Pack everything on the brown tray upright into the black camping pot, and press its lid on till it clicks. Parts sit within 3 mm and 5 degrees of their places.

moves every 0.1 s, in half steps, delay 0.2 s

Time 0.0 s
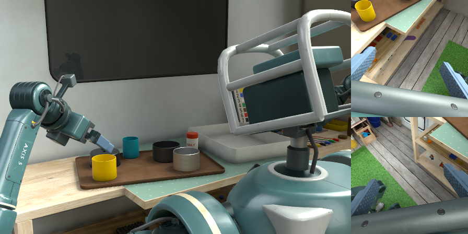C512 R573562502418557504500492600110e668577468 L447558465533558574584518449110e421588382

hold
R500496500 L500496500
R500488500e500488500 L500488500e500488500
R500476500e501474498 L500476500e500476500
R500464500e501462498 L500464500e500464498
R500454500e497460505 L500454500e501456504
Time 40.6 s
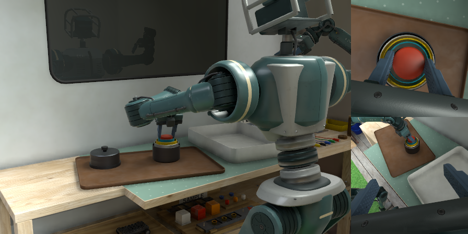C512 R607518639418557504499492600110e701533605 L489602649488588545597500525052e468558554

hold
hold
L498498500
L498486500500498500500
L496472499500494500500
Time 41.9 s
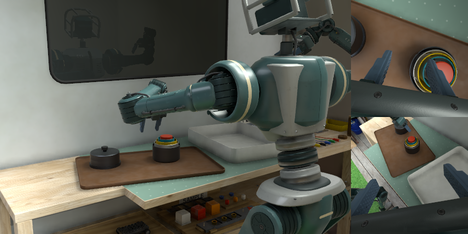C512 R607518639418557504499492600110e701533605 L468594643481588543591500541059e464554546

L393508471500482500500
L395508471500482500500
L399508472500482502500
L410506476500484502500
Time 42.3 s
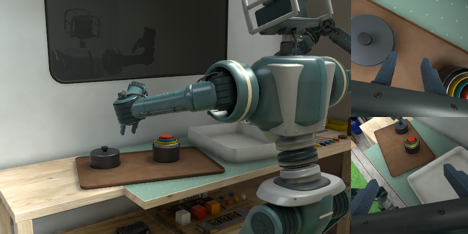C512 R607518639418557504499492600110e701533605 L442596636475589539584500554041e461553539

L432504483500488500500
L457502490500492500500
L480500494
hold
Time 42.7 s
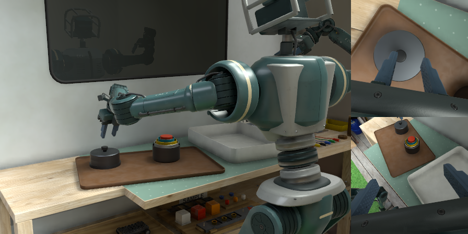C512 R607518639418557504499492600110e701533605 L425597632471589536578500563041e460552539

hold
hold
L500512500
L500526500
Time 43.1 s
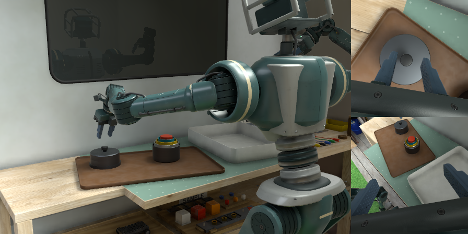C512 R607518639418557504499492600110e701533605 L424597631470588536577500563041e460552539

L499542502
L499550502
L498546500
L500536500
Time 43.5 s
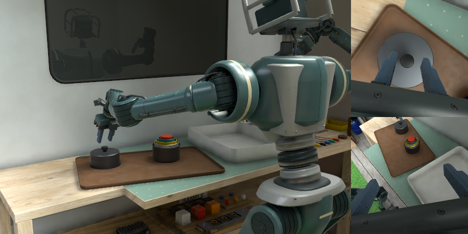C512 R607518639418557504499492600110e701533605 L424603631470588536577500563041e461554539

L500526500
L500524500
hold
L500504500
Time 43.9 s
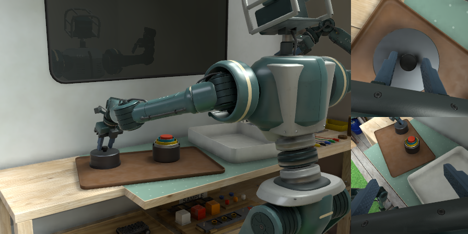C512 R607518639418557504499492600110e701533606 L424612631470588536577500563041e462558540

hold
L500500500500500500460
hold
hold
hold
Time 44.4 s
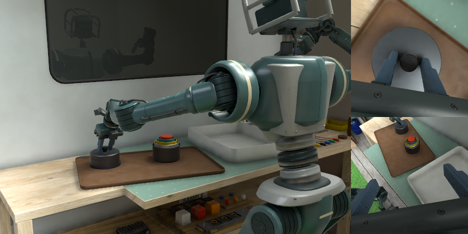C512 R607518639418557504499492600110e701533606 L424612631470588536577500563031e462558540

hold
hold
L502494500
L502482500500502500500
L500460500500506500500
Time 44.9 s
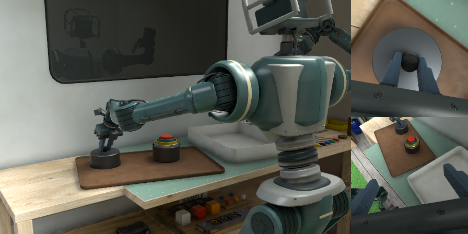C512 R607518639418557504499492600110e701533605 L424612631470588536577500563026e462558540

L500434502500512500500
L507414503500514500500
L518402506500518500500
L536406512500520500500
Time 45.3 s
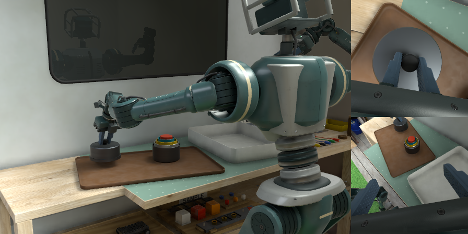C512 R607518639418557504499492600110e701533605 L424599632473588538582500558026e460553538

L558416519500522500500
L580436525500524500500
L595460527500522500500
L601480530500520500500
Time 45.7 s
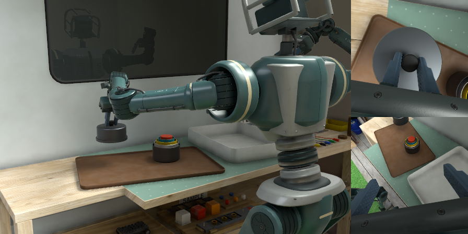C512 R607518639418557504499492600110e701533605 L433583634478588542589500546026e459548538

L603494530500518498500
L599498528500516498500
L592500526500516500500
L575500522500512500500
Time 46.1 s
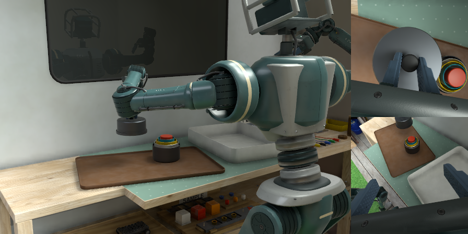C512 R607518639418557504499492600110e701533606 L455579641484588544594500533026e461547542

L549500515500508500500
L524500507
L511500502
hold
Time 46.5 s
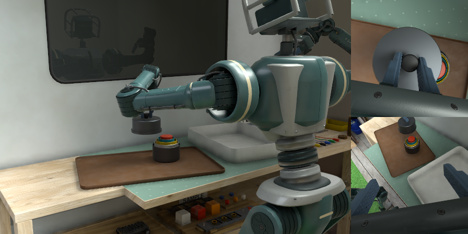C512 R607518639418557504499492600110e701533606 L468579645488588545597500525026e463548547

hold
hold
L515502505
L534502506
L553504508
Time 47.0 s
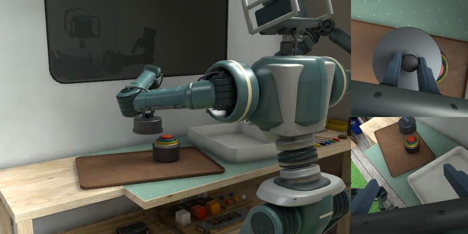C512 R607518639418557504499492600110e701533606 L470579645488588545597500525026e463548548

L560508511
L560512511
L556514510e511498520
L543516507e510504516
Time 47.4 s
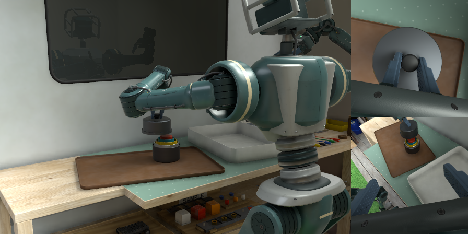C512 R607518639418557504499492600110e701533605 L480581647488588545597500525026e465549551

L528520506e509510512
L515532503e505514503
L504540501
L500542500
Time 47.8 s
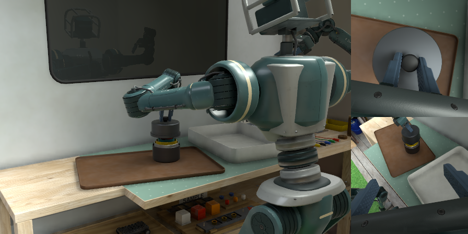C512 R607518639418557504499492600110e701533606 L489586648488588545597500525026e467551555

L500540498
L500530500
L500524500
L500516500
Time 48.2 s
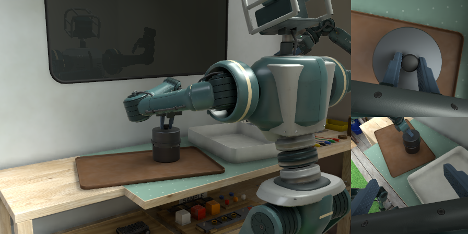C512 R607518639418557504499492600110e701533606 L489593648488588545597500525026e468554554

L500512500
L500506500
hold
L500500500
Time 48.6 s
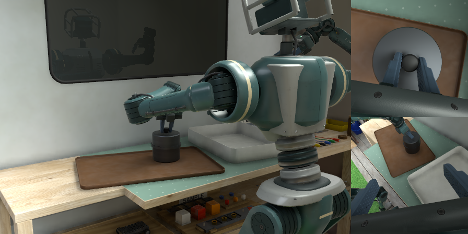C512 R607518639418557504499492600110e701533606 L489597648488588545597500525026e468556554

hold
L500502500
L500512500
L500524500
L500532498
L500538498
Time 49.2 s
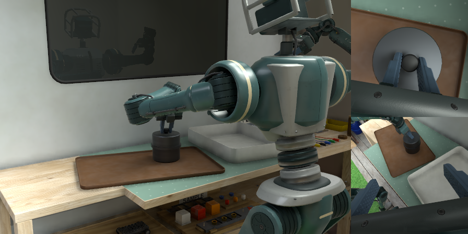C512 R607518639418557504499492600110e701533605 L489597649488588547597500525026e468556553

L500540498
L500542498
hold
hold
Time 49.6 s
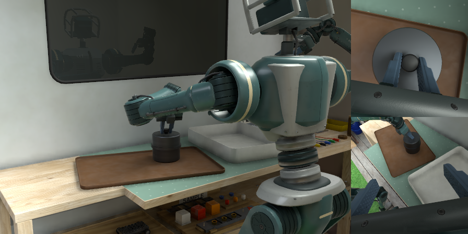C512 R607518639418557504499492600110e701533605 L489597648487587548597500525026e468557553

L500534498
L500526498
L500520498
L500516500
L500514500
hold
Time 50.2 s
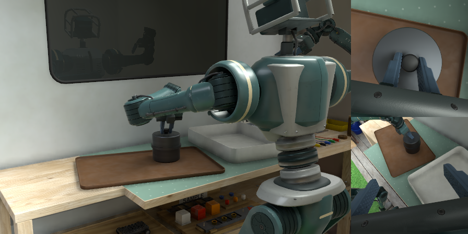C512 R607518639418557504499492600110e701533605 L489597648488587547597500525026e468557553

hold
L500510500
L500504500
L500500500
L500498500
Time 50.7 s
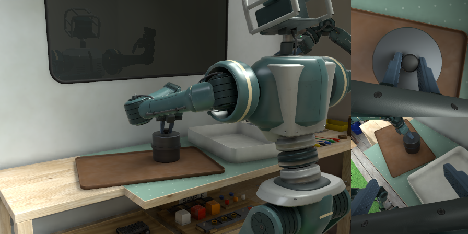C512 R607518639418557504499492600110e701533606 L489597648488588546597500525026e468556553

hold
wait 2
L500498500500502500524
hold
L500498500500500500500
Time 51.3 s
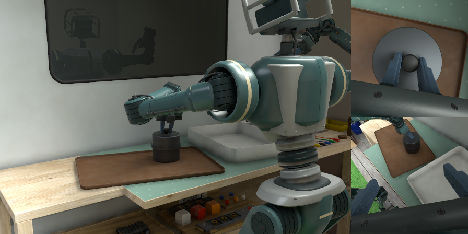C512 R607518639418557504499492600110e701533606 L489597648488588545597500525026e468556554

hold
hold
hold
L500500498
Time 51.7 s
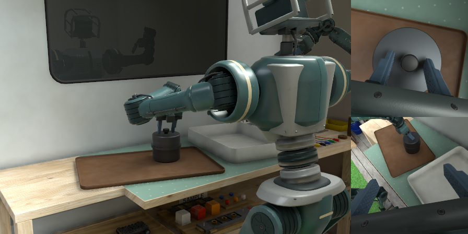C512 R607518639418557504499492600110e701533606 L489597648488588546597500525050e468556554

L500490498
L500476498500500500540
L501454496500500500540
L504434489500500500540
L508424465500500500540
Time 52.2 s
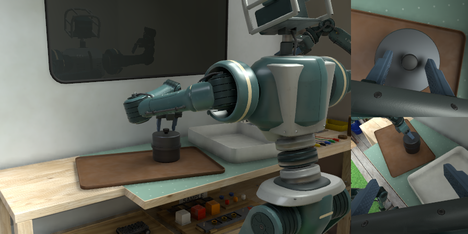C512 R607518639418557504499492600110e701533606 L489594648488588545597500525061e468555554

L514424443500500500536
L516434435
L515446441
L513464458
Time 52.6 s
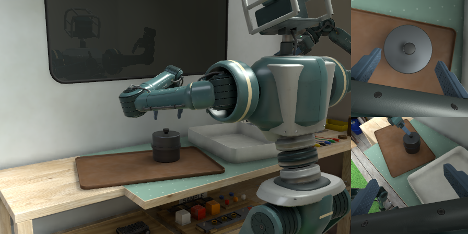C512 R607518639418557504499492600110e701533606 L491576638488588546597500525101e463548549

L506478474
L503492487
hold
hold
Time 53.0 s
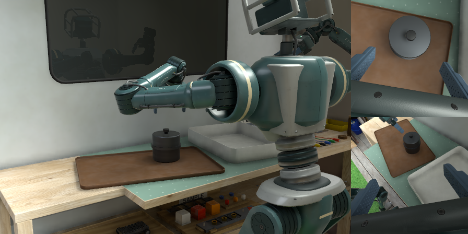C512 R607518639418557504499492600110e701533606 L493571631488588546597500525110e461546545

hold
L500500500
hold
hold
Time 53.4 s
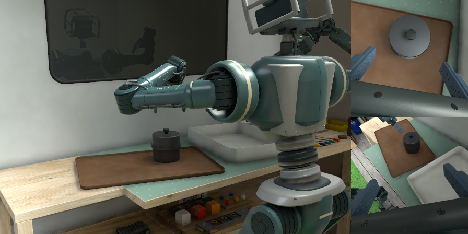C512 R607518639418557504499492600110e701533606 L493571631488588546597500525110e462546545

hold
hold
hold
hold
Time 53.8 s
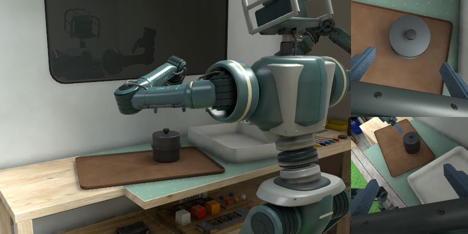C512 R607518639418557504499492600110e701533606 L493571631488588546597500525110e462545545

done
